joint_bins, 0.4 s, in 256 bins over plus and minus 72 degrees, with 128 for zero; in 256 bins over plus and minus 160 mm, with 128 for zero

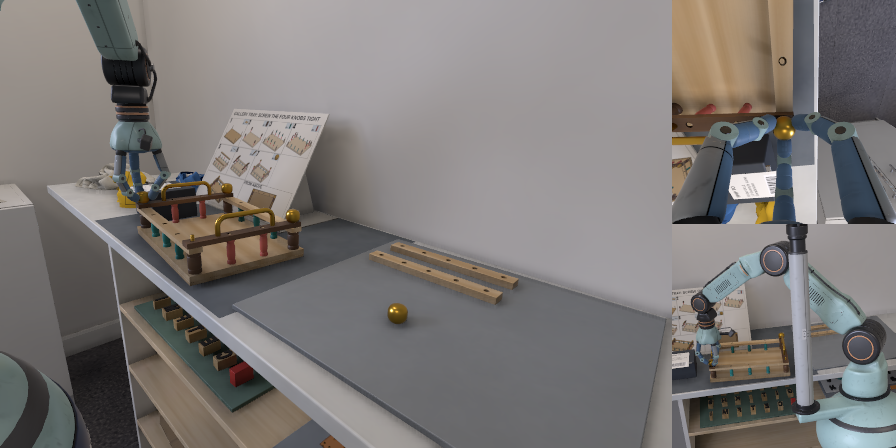R joints -56 41 82 -8 53 -82, 315 487 93, 0 1 -100, -79 61 0, 22, tips 0 -19 146, 17 9 146, -16 10 146. Torso joints 280. Base. Camera 33 -362 284, 69 66 -30, 70 -71 3

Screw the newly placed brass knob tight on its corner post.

128 128 129 128 127 214 12 128 128 128 128 128 128 128 128 128 128 128 128 128
